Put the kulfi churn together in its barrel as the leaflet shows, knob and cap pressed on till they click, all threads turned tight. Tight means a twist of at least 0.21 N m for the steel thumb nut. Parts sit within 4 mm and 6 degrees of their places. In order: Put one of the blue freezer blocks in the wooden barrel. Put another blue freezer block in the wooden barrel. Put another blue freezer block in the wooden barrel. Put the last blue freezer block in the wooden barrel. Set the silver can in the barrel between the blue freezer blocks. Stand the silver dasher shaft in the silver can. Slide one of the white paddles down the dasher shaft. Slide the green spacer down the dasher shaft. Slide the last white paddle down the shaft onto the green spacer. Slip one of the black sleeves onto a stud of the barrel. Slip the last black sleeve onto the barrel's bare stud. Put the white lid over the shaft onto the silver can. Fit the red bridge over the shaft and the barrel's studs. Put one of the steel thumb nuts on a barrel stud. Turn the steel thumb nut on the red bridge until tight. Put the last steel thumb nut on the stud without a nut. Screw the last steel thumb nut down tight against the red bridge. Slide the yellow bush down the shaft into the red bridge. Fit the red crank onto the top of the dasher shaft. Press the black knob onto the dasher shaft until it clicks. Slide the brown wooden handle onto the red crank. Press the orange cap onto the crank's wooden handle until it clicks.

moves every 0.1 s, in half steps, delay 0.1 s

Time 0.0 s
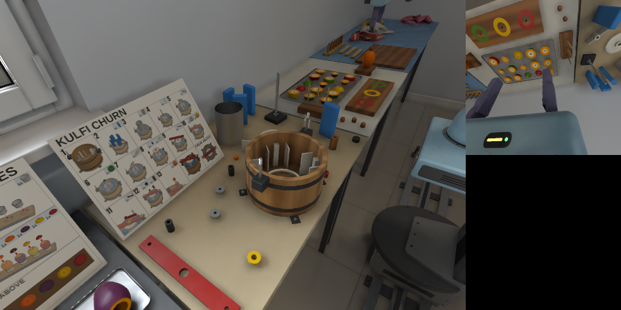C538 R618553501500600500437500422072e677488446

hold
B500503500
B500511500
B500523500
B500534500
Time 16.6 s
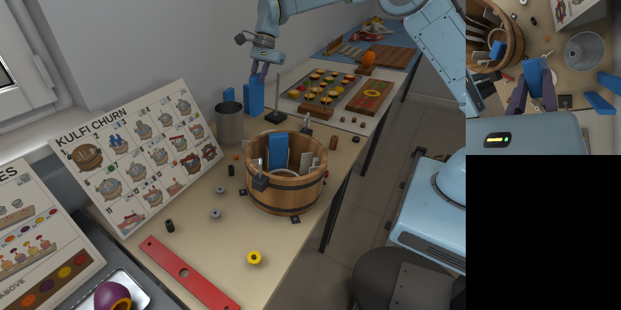C538 R508574443469587462422500562023e589515416

R492478393498456500500
R493480397500456500500
R493482395500456500500
R493486395498456500500
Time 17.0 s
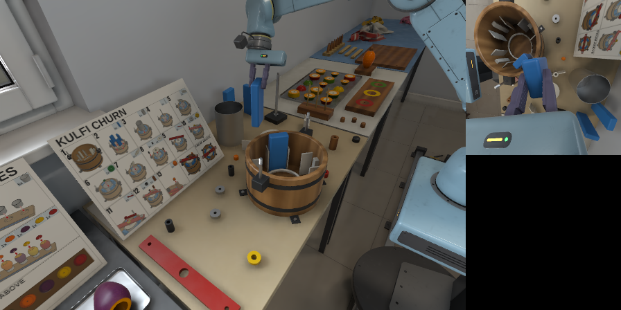C538 R506570420483587454406500534023e587513408

R495492395498458500500
R498502404498460500500
R501510417498464500500
R503516440500474500500
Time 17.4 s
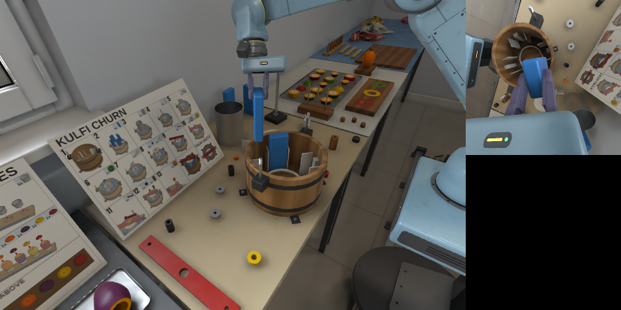C538 R505568397499587450400500502023e583513401

R505518464500486500500
R503512486
hold
R500498500500500500500
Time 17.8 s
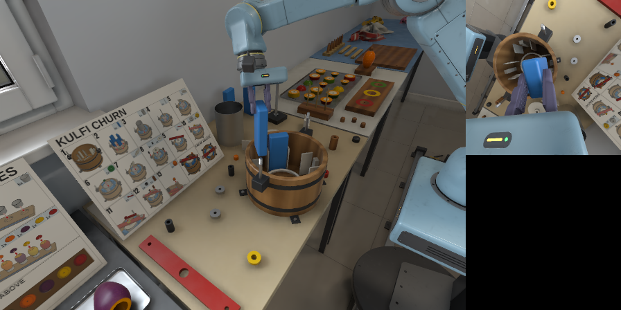C538 R505572388505587450401500489023e582513398

hold
hold
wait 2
R500518500
R498540498
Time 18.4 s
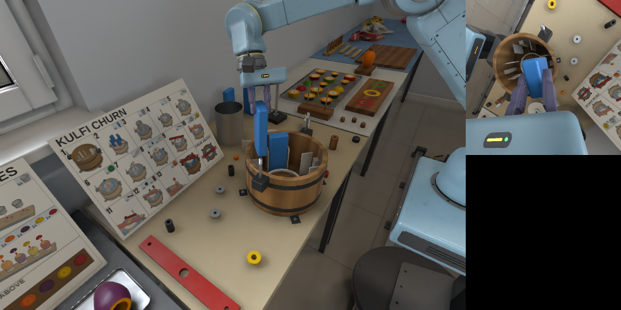C538 R505572388505587450401500489023e582513398

R496552497
R498554498
R500546500
R500536500
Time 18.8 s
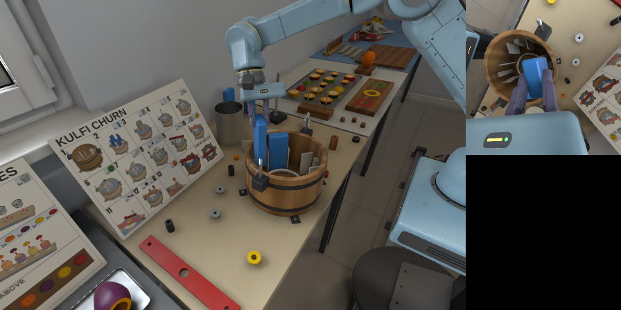C538 R505582388505587450401500489023e579515399

R500542500
R500554500
R500560500
R500558500
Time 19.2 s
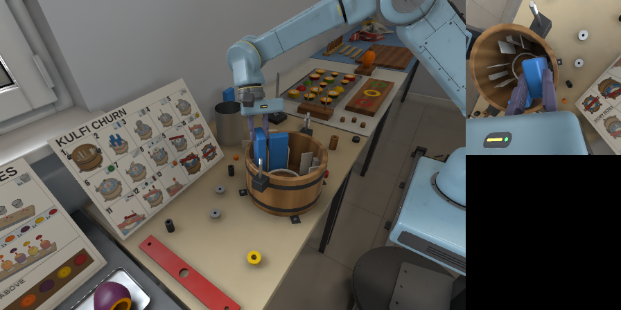C538 R505592388505587450401500489023e577518400

R500548500
R502536502
R502528502e495512513
R500522500e496510511
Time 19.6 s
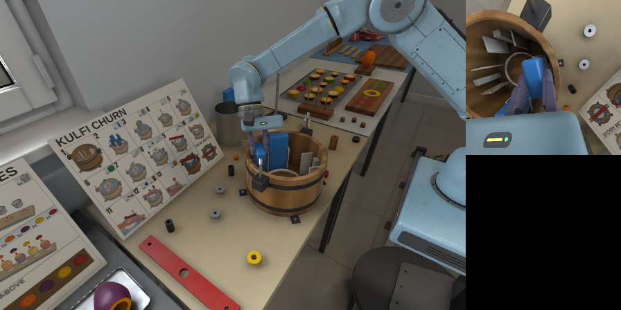C538 R505603388505587450401500489023e574522401

R500512500
hold
hold
hold
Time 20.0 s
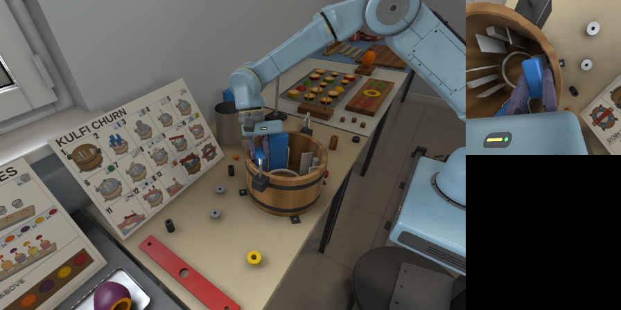C538 R505606388505587450401500489023e573523403

R500500500500500502510
R498500500500500502508
hold
hold
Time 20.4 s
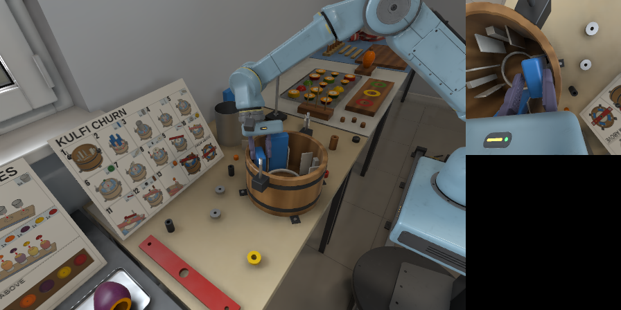C538 R505606388505587450401499489031e574523403

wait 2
R498484500
R496464499
R495450503
R496444511502498498540
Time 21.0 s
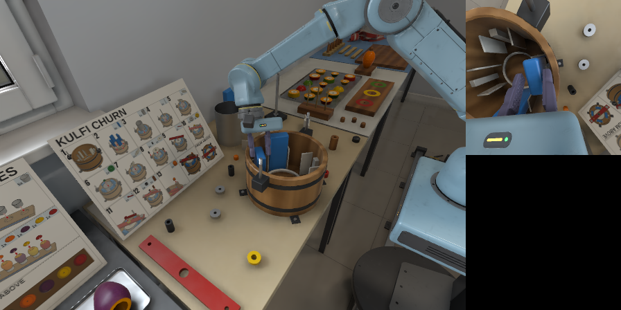C538 R504602388505587450401499489031e574522402

R491440537514492501500
R484444562526484505500
R480456584531478506500
R481472600533476508500
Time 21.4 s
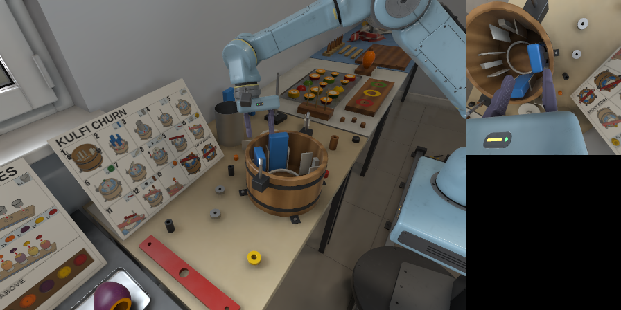C538 R502590395506591459401499483056e576520401

R482492607535476511500
R484508609535476511500
R486520609534478513500
R488526610534478514500
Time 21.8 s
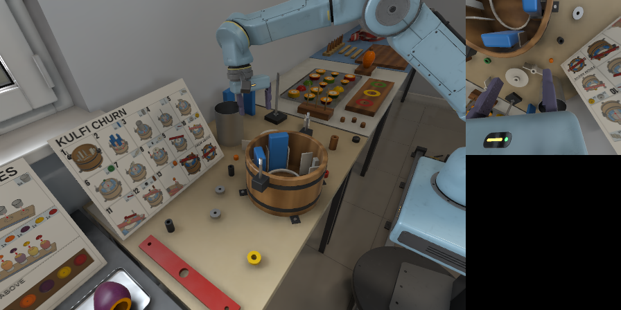C538 R498587418505599485406499465071e573523403

R488526608534476516500
R486528609533476518500
R486526609531476520500
R486522609531476520500
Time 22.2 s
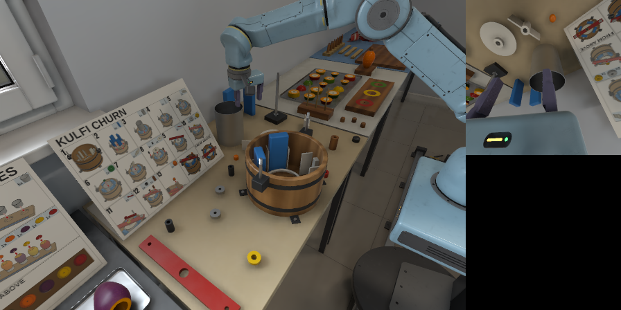C538 R496592441494599509414499449071e574526408

R484518607530478522500
R484516607530478524500
R484514609528476526500
R482514607525476527500
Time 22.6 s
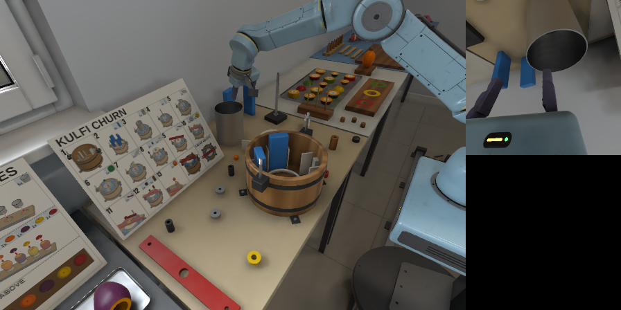C538 R492596465475593528424500435071e576528415

R484512599523478527500
R485508589522480524500
R490506565515486519500
R494504542508492512500
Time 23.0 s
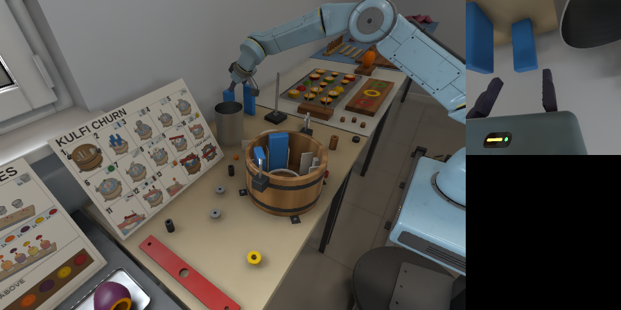C538 R489598486454581537437500423071e579534427

R496502520
R499502506
hold
hold
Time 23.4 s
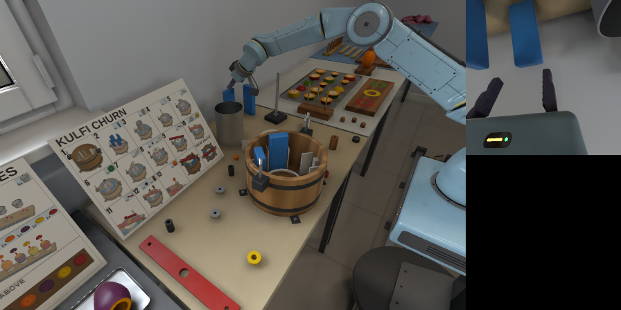C538 R488598491449577538440500420071e581536431

hold
hold
R488518510
R474538518
R470546521
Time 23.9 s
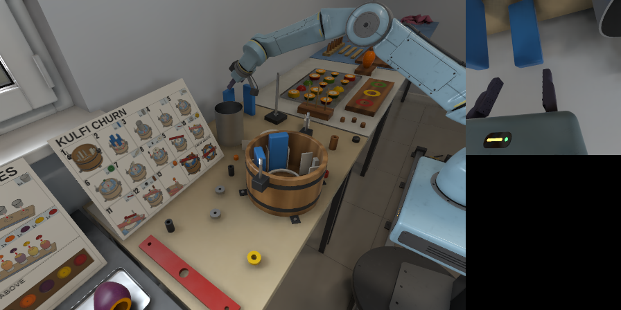C538 R487599492449577539440500420071e580538431

R474538520
R481528517
R490520512
R497506507
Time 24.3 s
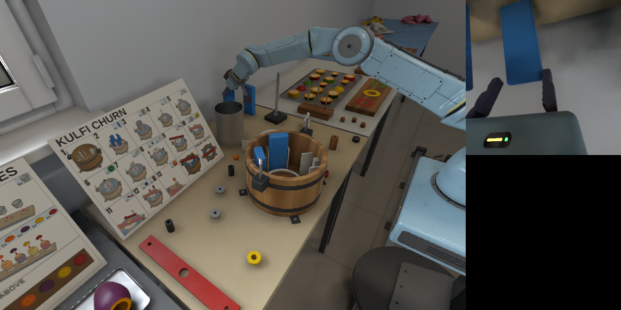C538 R481608497449577538440500420071e574550434

R499502504
hold
R500500500500500500460
R500500500500500500460
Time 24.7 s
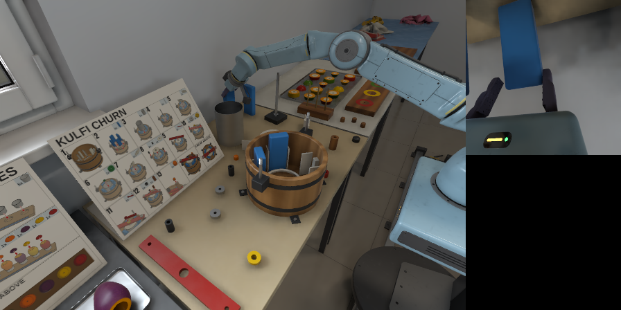C538 R481609497449577538440500420071e574552434

R500500500500500500460
R500500500500500500460
R500500500500500500490
R500500500500500500490
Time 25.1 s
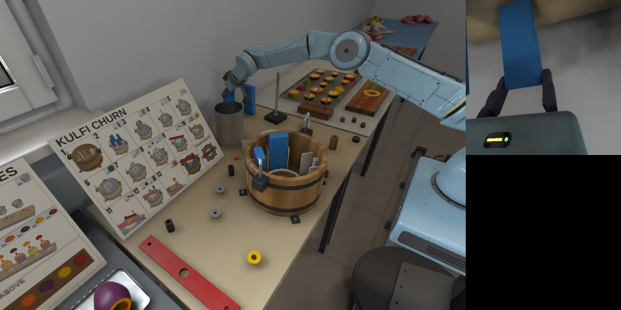C538 R481609497449577538440500420056e574552434

R500500500500500500490
hold
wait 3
R505480495
R510456488500502500500
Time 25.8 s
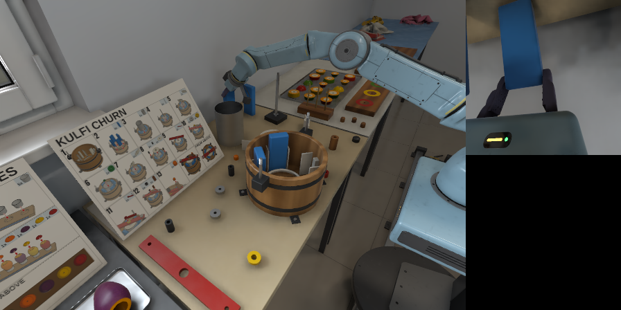C538 R481609497449577538440500420055e574552434

R523428474502508500500
R536416460502512500500e530402461
R543408453500516500500e534400451
R543410453500516500500e531408445
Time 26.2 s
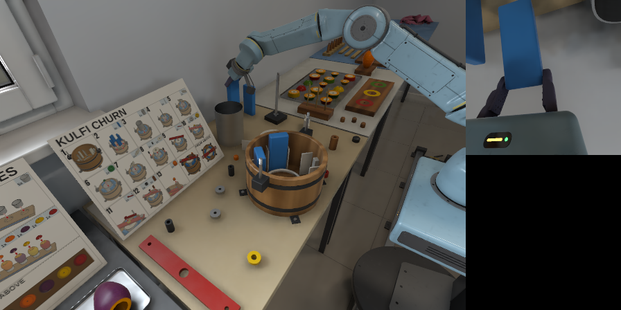C538 R487593491451576542434500425055e578537429

R539416444500516498500e528414436
R539424434500518498500e527422430
R535432421500518500500e525428421
R531444412500516500500
